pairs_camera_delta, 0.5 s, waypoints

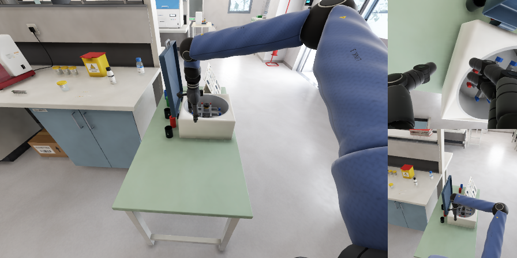R 2 -86 889, 3 69 72, -16 -71 69, 61, tips 0 -42 177, 15 41 178, -15 41 178. Base. Head -11 40. Camera 738, 0 -76 -65

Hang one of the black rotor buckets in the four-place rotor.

position x=-105 y=+50 z=-38 rotation rx=-2.4 ry=-0.9 rz=-5.8 grip=+1 thumb thumb_x=+0 thumb_y=+0 thumb_z=+0 index index_x=+0 index_y=+0 index_z=+0 middle middle_x=+0 middle_y=+0 middle_z=+0 | base forward=+0 left=+0 turn_left=+0.0 | head pan=+0.2 tilt=+0.0
